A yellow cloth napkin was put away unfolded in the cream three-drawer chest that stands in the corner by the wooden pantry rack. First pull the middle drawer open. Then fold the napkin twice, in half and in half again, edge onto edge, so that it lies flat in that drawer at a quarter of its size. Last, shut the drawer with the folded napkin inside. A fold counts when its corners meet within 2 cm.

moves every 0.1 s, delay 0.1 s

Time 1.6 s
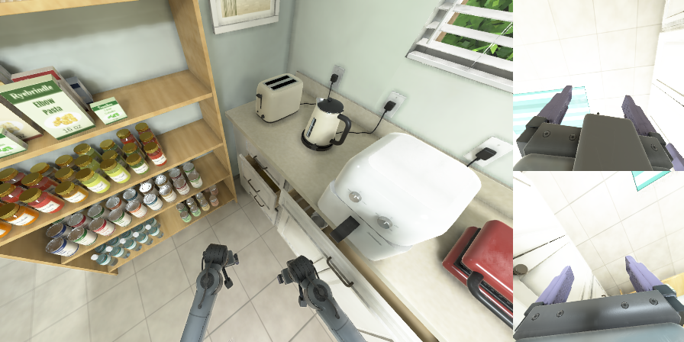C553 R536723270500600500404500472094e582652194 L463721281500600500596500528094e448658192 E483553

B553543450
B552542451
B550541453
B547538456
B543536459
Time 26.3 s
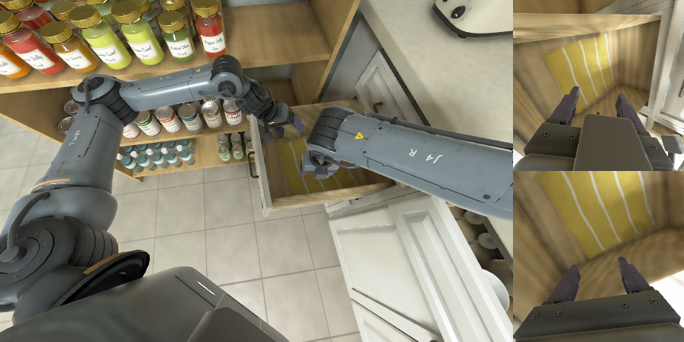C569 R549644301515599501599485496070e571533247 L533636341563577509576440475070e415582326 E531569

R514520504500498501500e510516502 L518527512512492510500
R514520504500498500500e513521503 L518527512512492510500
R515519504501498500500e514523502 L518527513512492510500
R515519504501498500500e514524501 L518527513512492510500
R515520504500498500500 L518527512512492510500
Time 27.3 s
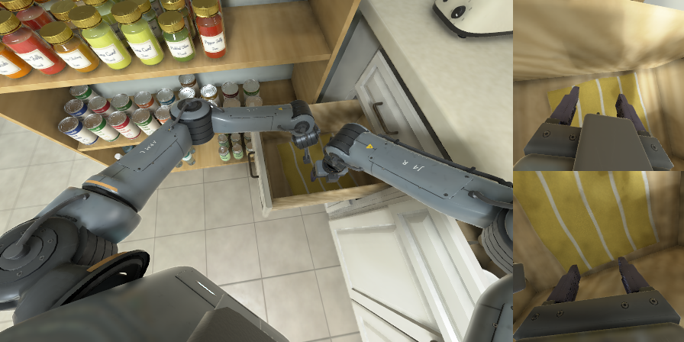C569 R566668306511599502599489503070e582557248 L554667355522580556597486482070e464596317 E531569

R517534503499500508500e513534495 L517537504499499512500e549509468
R514527502499500506500e508528497 L514529501498500509500e540504472
R509518501499500504500e504519498 L509518500499500505500e527502479
R503508501500500503500e504509498 L503509501
R500502501500500501500e502504500
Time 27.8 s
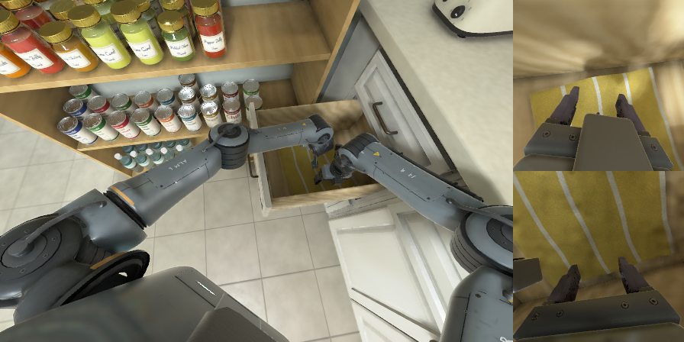C569 R573680307500600500600500503070e586569246 L560680356510583555599500483070e482599304 E531569

Re500502500
hold
L500501500
R502503498497500500500 L501503501499500500500
R503507498494499500500 L501506503498500500500
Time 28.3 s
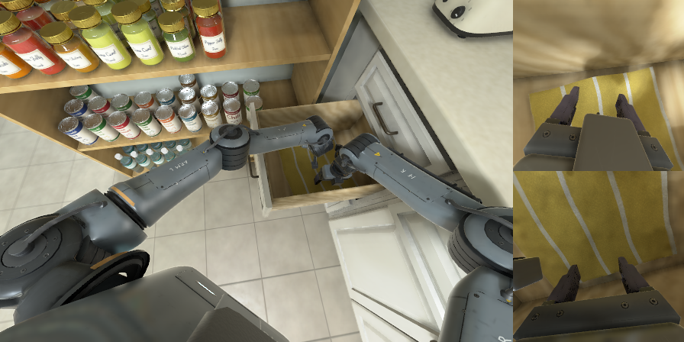C569 R573681306500600498600500503070e586570247 L560681356510583555599499483070e482599304 E531569

R503512497492498500500 L502509504497500500500
R503516496491498499500e479523512 L503513505497501500500
R503518496493499499500e482526508 L502516503498501500500
R501517498e489522503 L501517501
R500513499 L501513500
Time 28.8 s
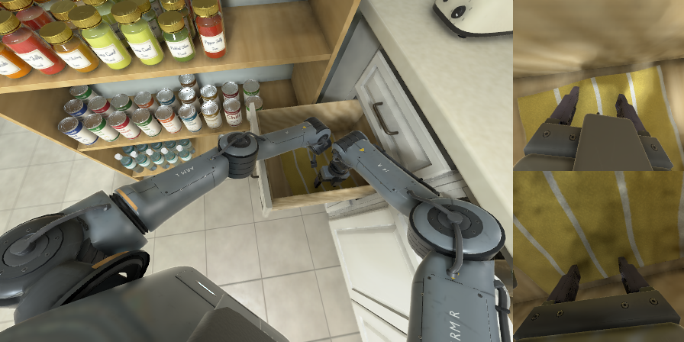C569 R574689305501599485600500505070e577581252 L561688358510585551598499482070e488601297 E531569

R501509499500500500490 L501509500500500500490
L500504500
R500501501500500500490 L499503500499500500480
hold
R500502499500500500490 L501503498500500499490
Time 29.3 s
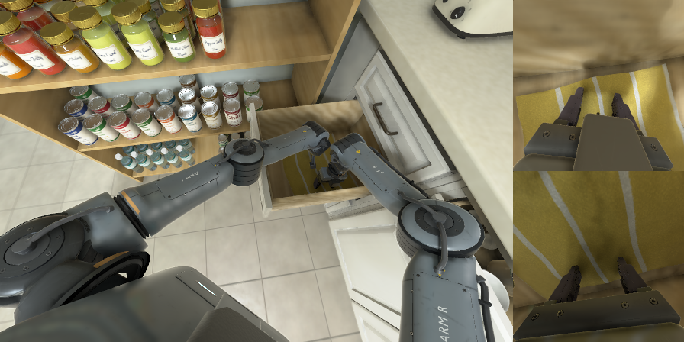C569 R575691305501599485600500505060e576583252 L561690359509586551598500482050e490601294 E531569

R500502499500500500490 L501503498500500499490
R500501498500500500490 L500503498499500499490
R499501498499500500490 L500503498499500499490
R499502499499500500490 L500503498500500499490
R499502499500500500490 L500503498500500499490
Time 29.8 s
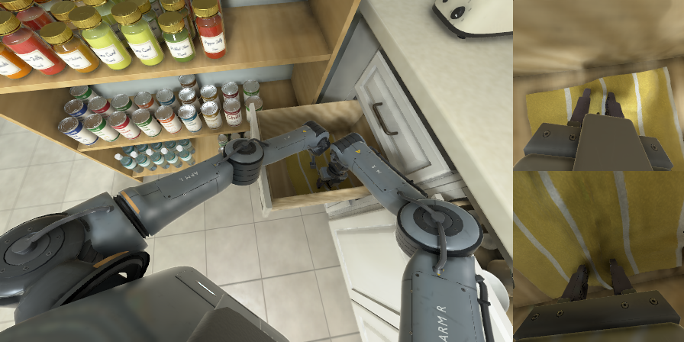C569 R575691305501599485600500505036e575583252 L561690359510585551598499482025e489601295 E531569

R500501498500500500490 L500503498499500500490
R500502498500500500490 L500503498499500500479
R500502498500500500490
R499502498500500500490
R499501498500500500492
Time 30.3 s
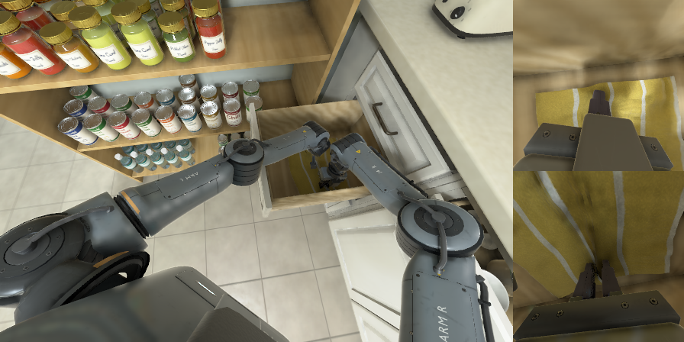C569 R575691305501599485600500505011e576583252 L562690358510586551598499482000e490601294 E531569

R499501499500500500494
R499502499
hold
hold
L495503499
L489503499500499500500
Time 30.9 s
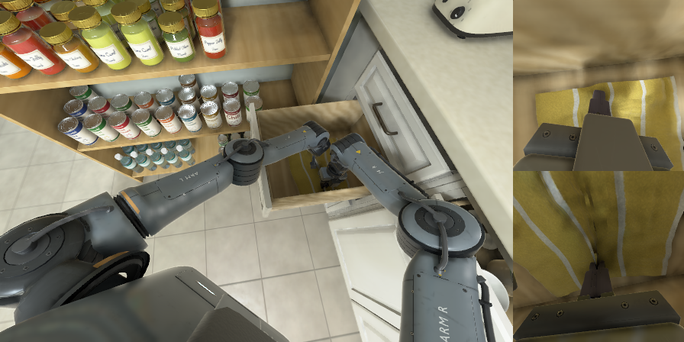C569 R575691305501599485600500505002e576583252 L561690358510586551598499482000e488601296 E531569

L482503500500498501500
L478503500499498501500
L479503499499498501500
L482501499
L488495500
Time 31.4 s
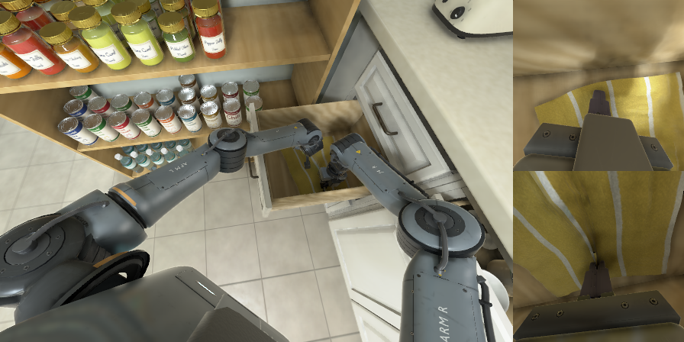C569 R574691305501599486600500505002e576583252 L553690358508586551599499485000e477603305 E531569

L494488501500499501540
L503486500500500500540
L507490499500500500540
L509495499500500500540e513493494
L511497499500500500540
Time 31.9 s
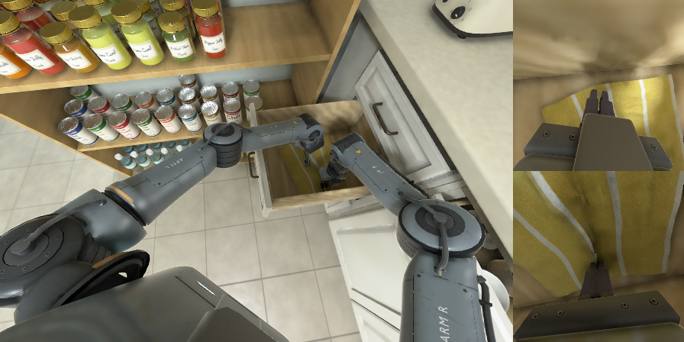C569 R574691305501599486600500505002e576583252 L555684358508586551599500486029e478600306 E531569

L512497499500500500540
L510499499500500500534
L508499500
L505499500
R500502499 L503500499
